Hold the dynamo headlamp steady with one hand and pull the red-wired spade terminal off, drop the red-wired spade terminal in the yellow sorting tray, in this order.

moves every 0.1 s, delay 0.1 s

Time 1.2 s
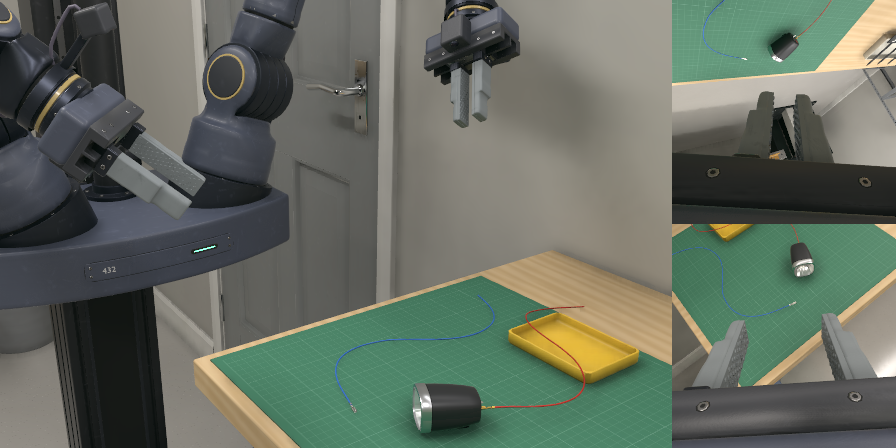C520 R468559421579561500499502400056e371475462 L539552476491572431574458447015e491474566

R536521489499497497500 L509519451502516498500
R536522489499497498500 L508520452503516497500
R535522489500497498500 L507521454503516497500
R535524490500496498500 L507523453502516498500
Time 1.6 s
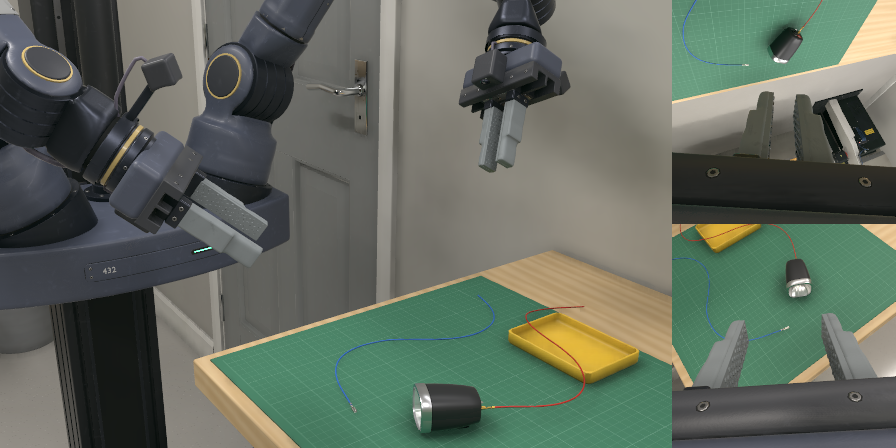C520 R482567417581559503503502400056e384482448 L543560458479575437560459431015e509482549

R535525490499497498500 L507525454502516498500
R535526492499497498500 L506527455503516498500
R534527493499497497500 L504530456503516498500
R533528494500497497500 L502533458503516497500
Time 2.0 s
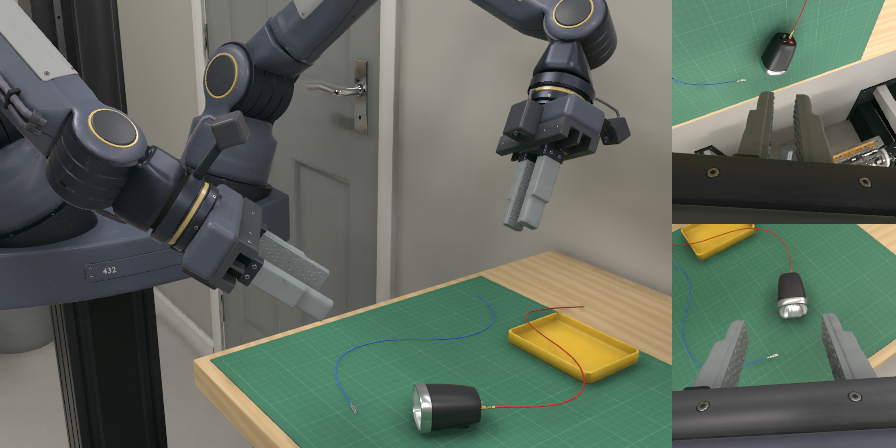C520 R499579412582557508509501400056e397493437 L547572436465578449538462416015e522496529

R529528496500497498500 L499534464502515497500
R524525499499497498500 L496531473502513498500
R517520501 L495526483501510499500
R511515501500499499500 L495521490501507499500
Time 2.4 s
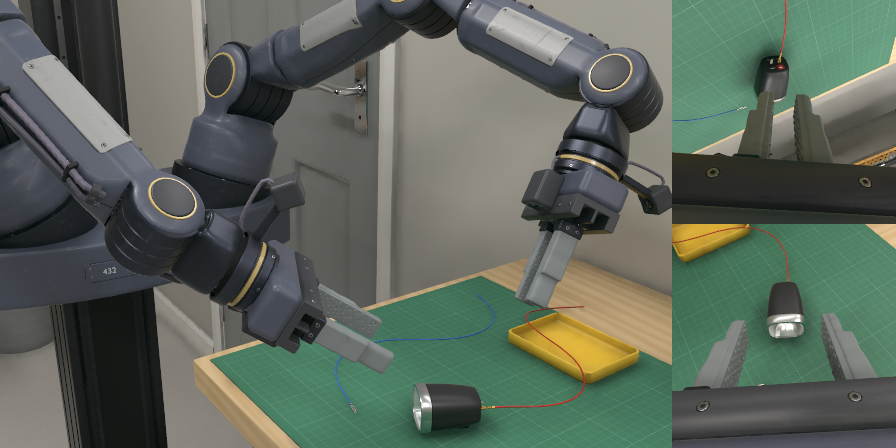C520 R511591411583555511513500401056e407506429 L546586422458581460518464408015e526516509

R506508501 L496513495500505499500
R502503501 L497505499
hold
hold
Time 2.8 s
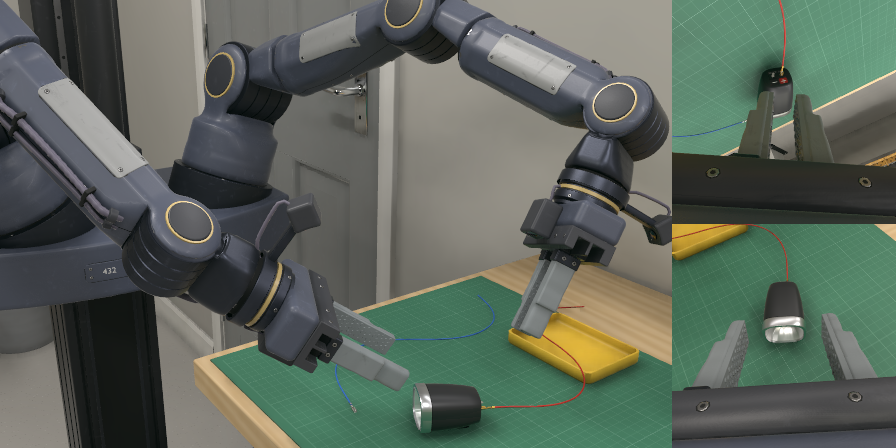C520 R514594411583554512514500401056e410510428 L545591420456582463512465407015e526524504

hold
hold
hold
R498499501 L499498501
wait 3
R503504501 L497504499
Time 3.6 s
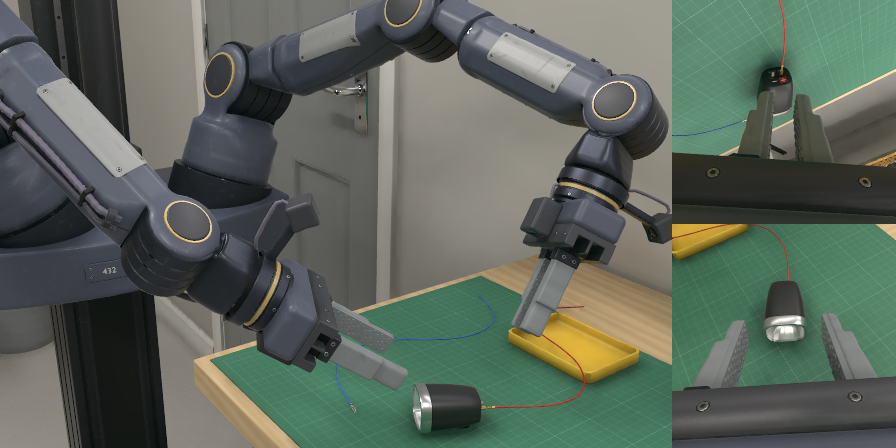C520 R513594411583554512514501401056e410510427 L545591420456582463513465407015e526523504

R507509502499501500500 L495509497
R510514503 L494514495500501499500
R511515503 L493516495
R512516502500501500500 L493516495
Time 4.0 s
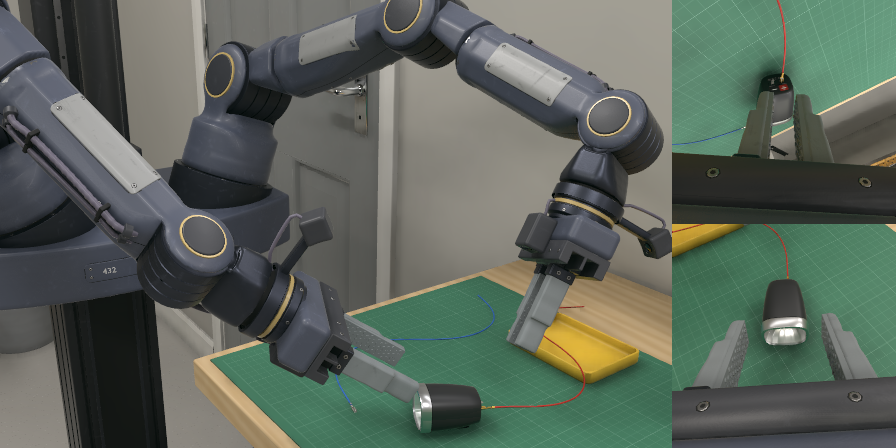C520 R517599412583554511513500401056e412514427 L544595419456582463512464407015e526525503

R512516503 L493516495
R510514503 L494514495
R508511502 L494511496
R506508501 L495507497
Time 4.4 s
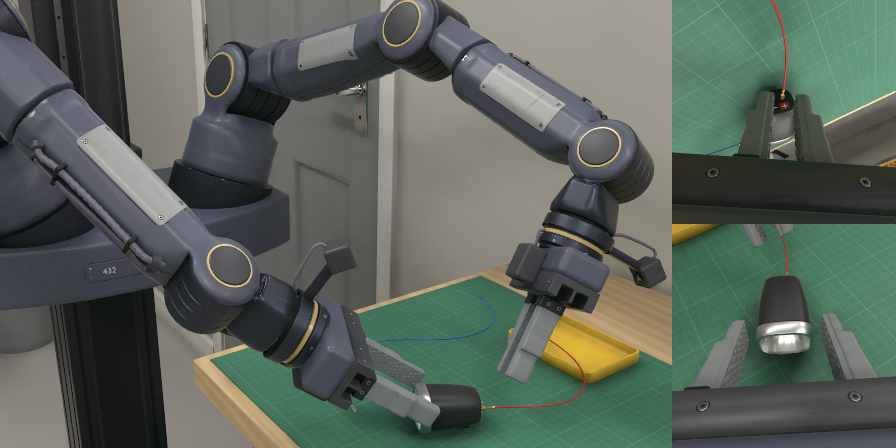C520 R522605413583554510512500401056e417520425 L542602416456582463512464407015e525529500

R504506501 L496505498
hold
hold
R499499501
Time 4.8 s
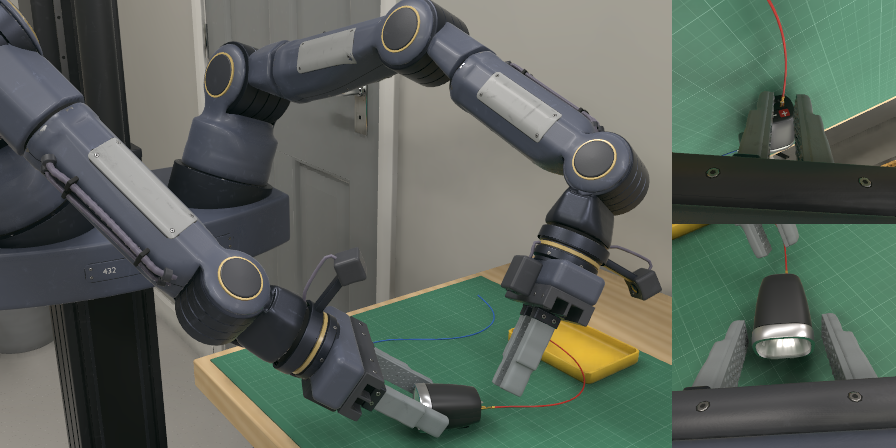C520 R523607413583554510512500401056e419523425 L541604415456582463512464407015e525530499

hold
R499499501500500499460
R499499501500500499460
R499499501500500500460
hold
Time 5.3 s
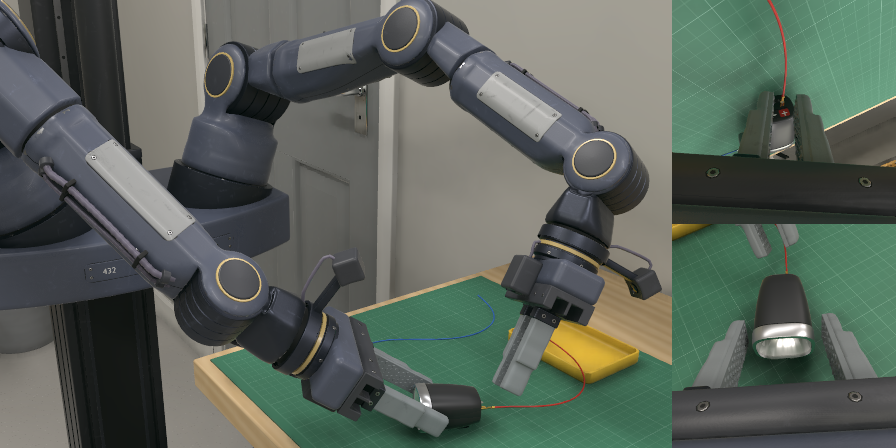C520 R523607413584554510512500401056e418523425 L541604415457582463512464407015e525530499

hold
hold
hold
R499500501500500500460
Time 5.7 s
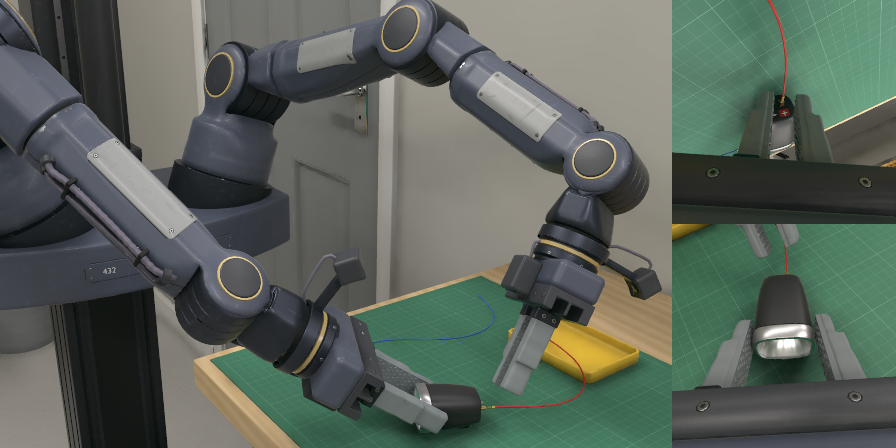C520 R524607413583554510512500401044e418523425 L541604415457582463512464407015e525530499

R499500501500500500490
R499500501500500500490
R499500501500500500490
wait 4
L496504499499500500500
L494508498
L494510497
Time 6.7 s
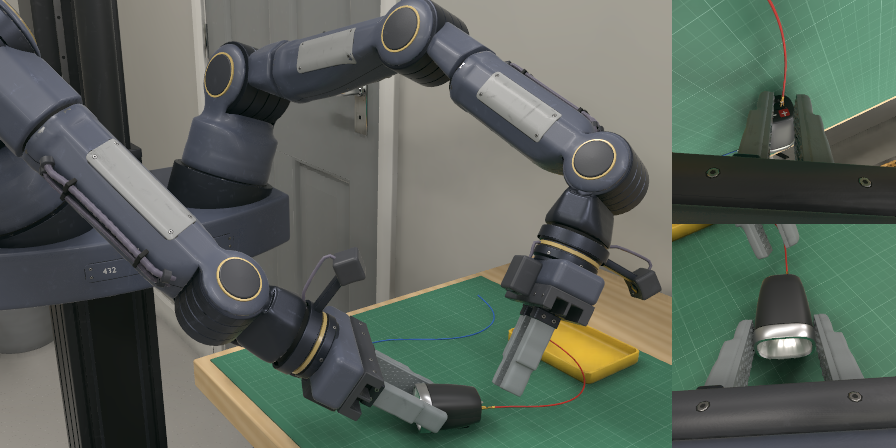C520 R524607413584554510512500401044e418523425 L540604415457582463512464407015e525530499

L495508497
L495506498
L496503499
L497501500500501500500
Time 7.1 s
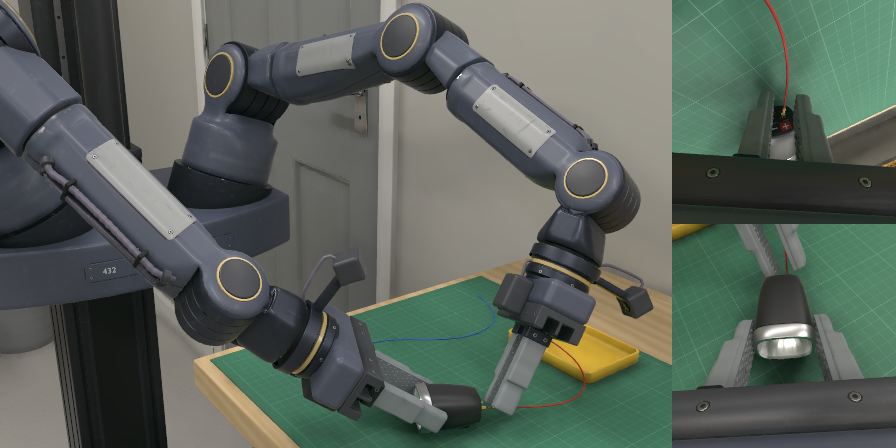C520 R524607413584554510512500401044e418523425 L539608414456582462512464408015e525532498

L498500500
hold
hold
L499499501500500500485
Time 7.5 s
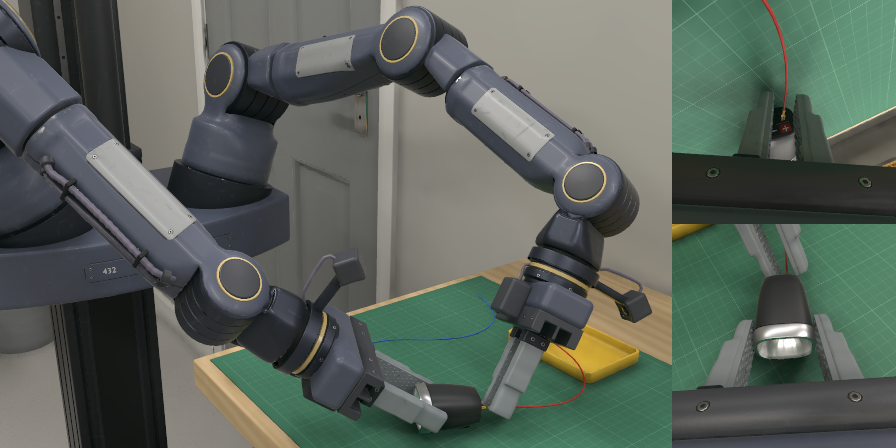C520 R524607413584554510512500401044e418523425 L538609413456582463511464407015e524533497

hold
hold
hold
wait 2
L500499501
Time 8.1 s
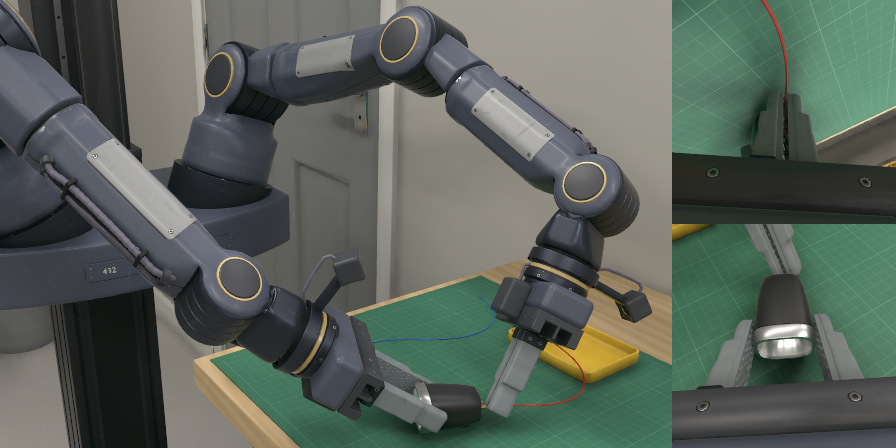C520 R523607413583554510513500401044e418523425 L538609413456582463511464407001e524533497

L501499501
R498499500 L504499502
L508499502
R497499500 L512499503
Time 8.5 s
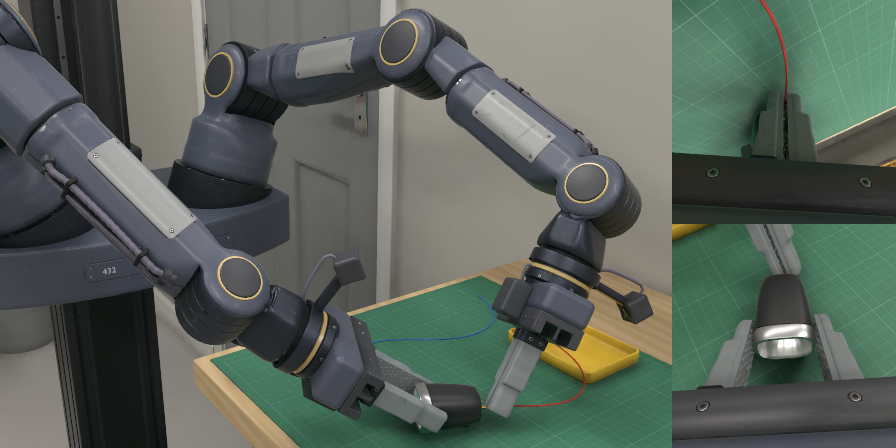C520 R524607413583554510512500401044e419523425 L538609413455581463511464407001e524534497

L516499503
L520499503
R493500499 L521499503
L521498504
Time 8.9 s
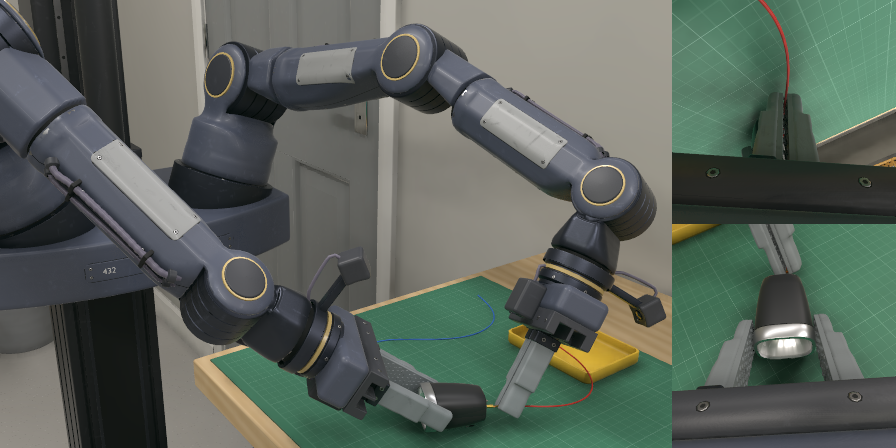C520 R525607413584554510512500401044e419524425 L541609413454581464510464407002e525538496

L514498503
hold
hold
hold
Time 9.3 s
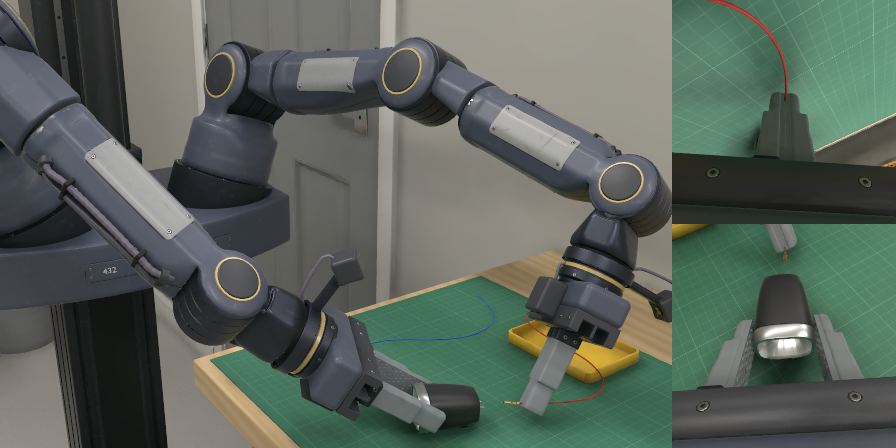C520 R523607413584554510513500401044e418523425 L547609414456582463511464407000e525542496

hold
hold
L498498502
hold
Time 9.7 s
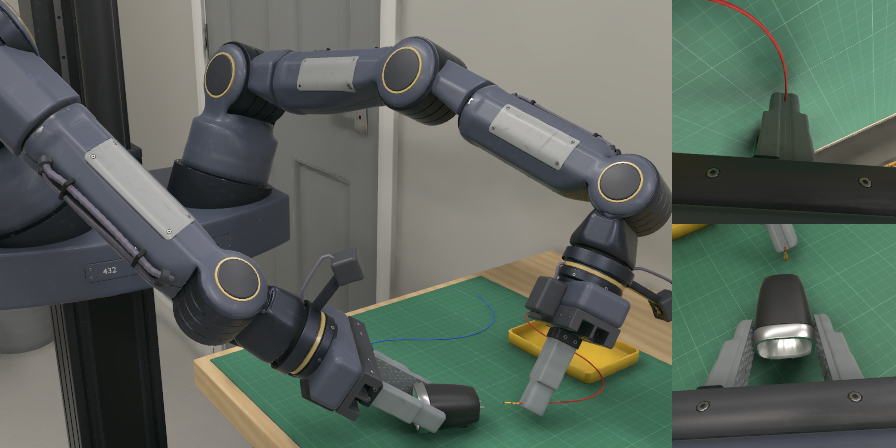C520 R523607413584554510512500401044e418523425 L547609414456582463511464407000e525542496

L498499501
hold
hold
hold
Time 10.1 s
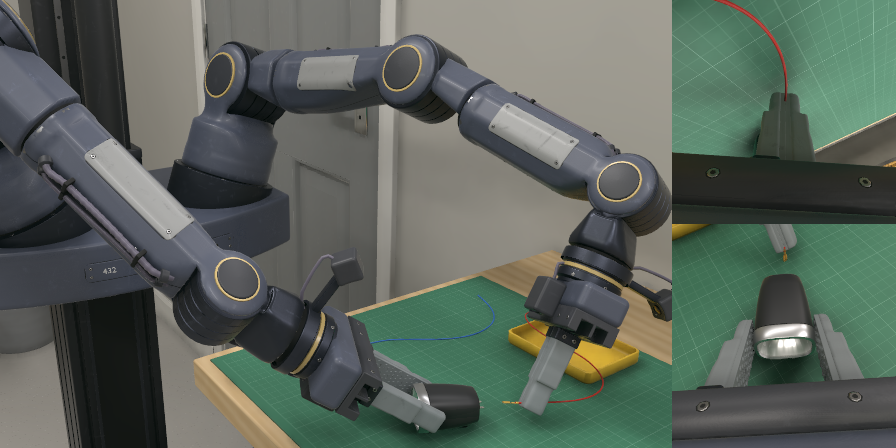C520 R523607413584554510512500401044e418523425 L546609414456582463511464407000e525541496

hold
hold
hold
hold
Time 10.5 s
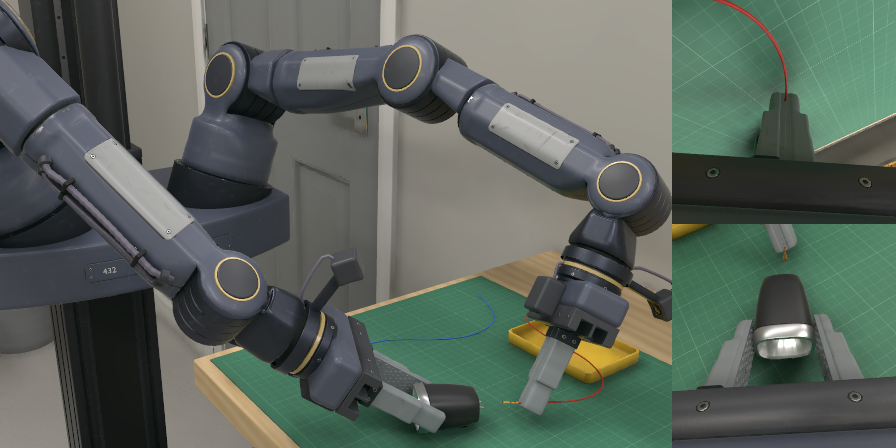C520 R523607413584554510512500401044e418523425 L546609414456582463511464407000e525541496

hold
hold
hold
hold
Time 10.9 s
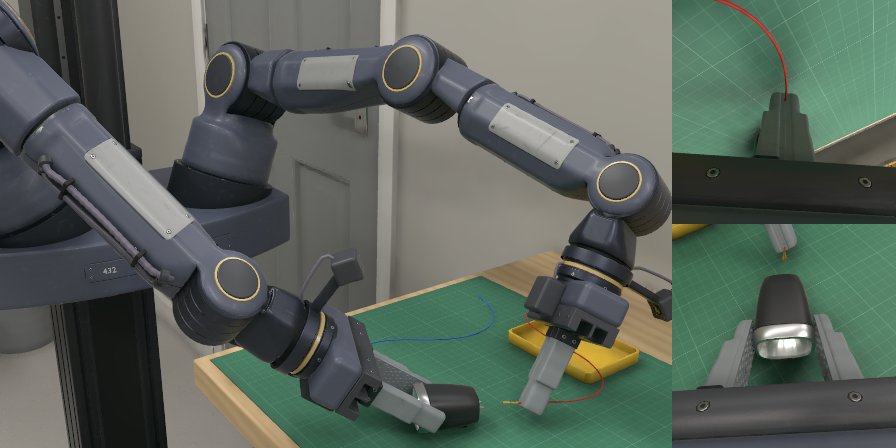C520 R523607413584554510512500401044e418523425 L546609414456582463511464407000e525542496

hold
hold
hold
hold
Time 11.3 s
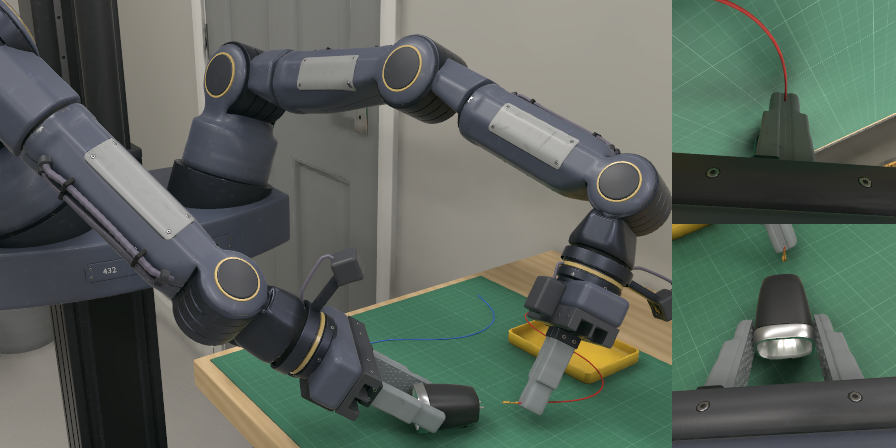C520 R523607413584554510512500401044e418523425 L546609414456582463511464407000e525542496

hold
hold
hold
hold
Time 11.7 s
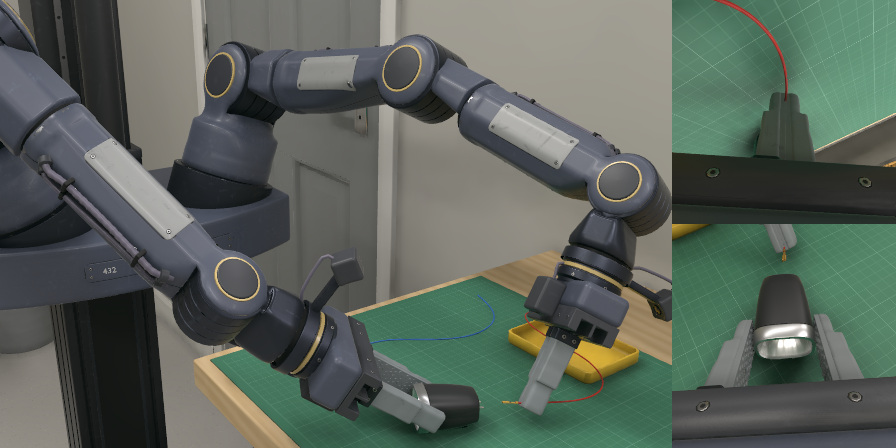C520 R523607413583554510512500401044e418523425 L546609414456582463511464407000e525542496

hold
hold
hold
hold
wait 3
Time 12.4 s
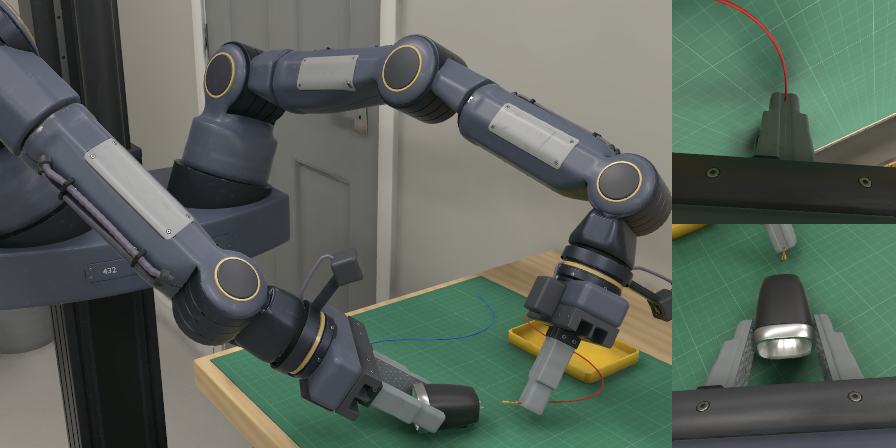C520 R523607413583554510512500401044e418523425 L546609414456582463511464407000e525542496

hold
hold
hold
hold
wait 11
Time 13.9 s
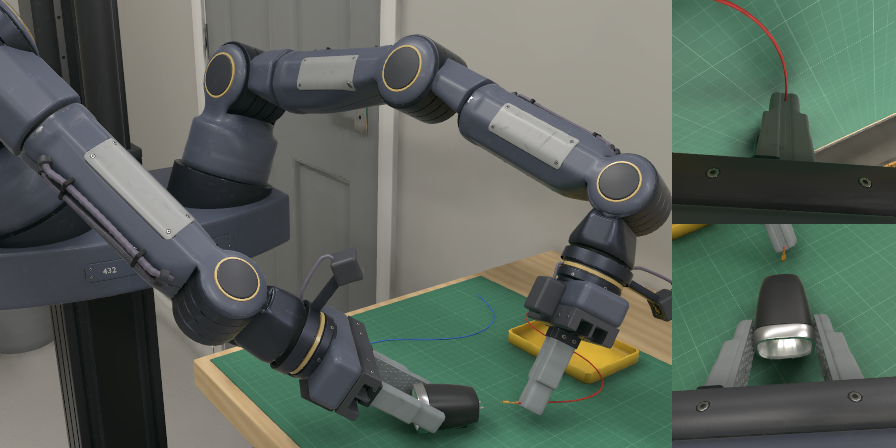C520 R523607413583554510512500401044e418523425 L546609414456582463511464407000e525542496

hold
hold
hold
hold
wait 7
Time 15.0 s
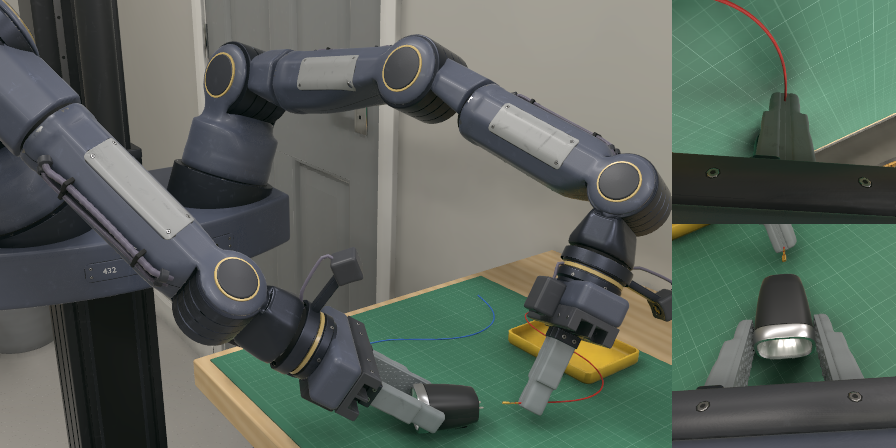C520 R523607413583554510512500401044e418523425 L546609414456582463511464407000e525542496

hold
hold
hold
hold
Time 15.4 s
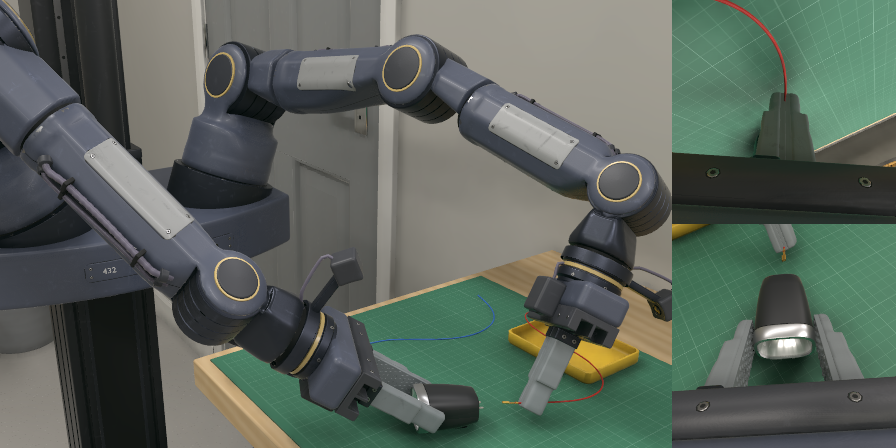C520 R523607413583554510512500401044e418523425 L546609414456582463511464407000e525542496

hold
hold
hold
hold
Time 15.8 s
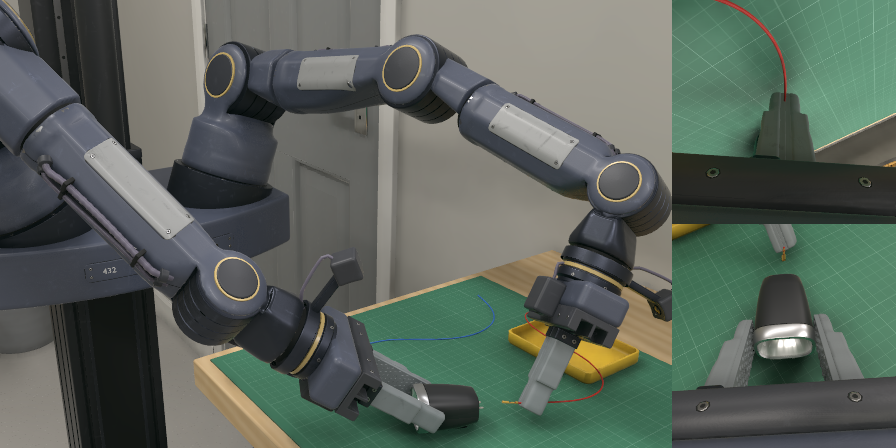C520 R523607413583554510512500401044e418523425 L546609414456582463511464407000e525542496

hold
hold
hold
hold
